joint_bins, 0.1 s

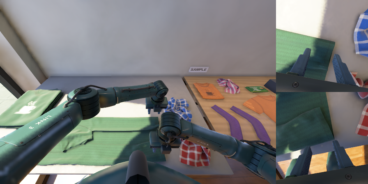R joints 37 33 -65 126 -131 107 77, 299 -102 897, 0 0 -100, 0 -100 0, 45. L joints 74 -8 -94 57 68 -77 -111, 509 -97 895, 16 0 -99, 1 -100 0, 48. Torso joints 467. Base. Head 0 41. Camera 113 -1 1402, 75 0 -66, 0 -100 0

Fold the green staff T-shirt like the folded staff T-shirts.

128 128 128 128 128 128 128 104 128 128 128 128 128 128 128 111 128 128 127 128 128 128
